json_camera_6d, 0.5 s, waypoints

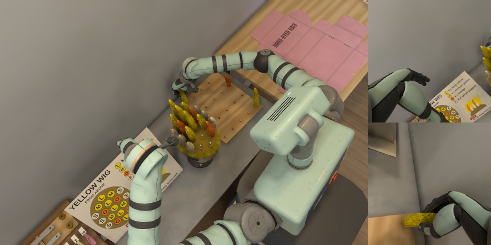R -8 -135 1394, 28 40 87, -96 8 27, 13, tips 12 25 104, 20 52 105, 5 49 105. L -125 91 817, 12 41 91, 79 52 -34, 81, tips 13 10 103, 18 -89 104, 3 -90 105. Base. Camera 1302, -12 -41 -91
{"right": {"position": [-0.008, -0.135, 1.394], "rotation": [-0.038, 0.915, -0.403, -0.960, 0.079, 0.270], "gripper": 0.013, "thumb": [0.012, 0.025, 0.104], "index": [0.020, 0.052, 0.105], "middle": [0.005, 0.049, 0.105]}, "left": {"position": [-0.125, 0.091, 0.817], "rotation": [0.607, -0.752, 0.256, 0.785, 0.519, -0.337], "gripper": 0.081, "thumb": [0.013, 0.010, 0.103], "index": [0.018, -0.089, 0.104], "middle": [0.003, -0.090, 0.105]}, "base": [0.000, 0.000, 0.000]}

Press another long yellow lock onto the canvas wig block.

{"right": {"position": [-0.006, -0.135, 1.395], "rotation": [-0.133, 0.912, -0.389, -0.951, -0.007, 0.309], "gripper": 0.018, "thumb": [0.012, 0.022, 0.104], "index": [0.020, 0.054, 0.105], "middle": [0.006, 0.050, 0.105]}, "left": {"position": [-0.125, 0.091, 0.817], "rotation": [0.607, -0.752, 0.255, 0.785, 0.519, -0.338], "gripper": 0.081, "thumb": [0.013, 0.010, 0.103], "index": [0.018, -0.089, 0.104], "middle": [0.003, -0.090, 0.105]}, "base": [0.000, 0.000, 0.000]}
